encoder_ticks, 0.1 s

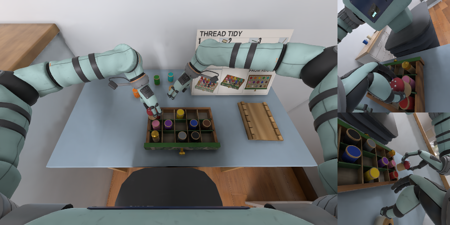R joints 90 47 -87 89 140 -62 -67, 492 -44 100, 23 7 -97, -56 83 -7, 49, tips 13 9 105, 18 70 106, 4 70 105. L joints 76 49 -68 103 142 -89 -45, 389 69 116, 0 1 -100, 70 72 0, 33, tips 13 -15 105, 17 -60 105, 3 -60 105. Torso joints 243. Base. Head 0 52. Camera 133 0 532, 51 0 -86, 0 -100 0
3069,2585,1064,3061,3638,1346,1290,49,13,9,105,18,70,106,4,70,105,2917,2608,1279,3217,3666,1034,1538,33,13,-15,105,17,-60,105,3,-60,105,243,0,0,2048,2047,2635

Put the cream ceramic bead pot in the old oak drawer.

3080,2512,1064,2918,3668,1324,1267,49,13,8,105,18,71,105,4,70,105,2944,2522,1266,3201,3621,1077,1588,18,14,-24,104,17,-56,104,3,-57,104,242,0,0,2048,2047,2635
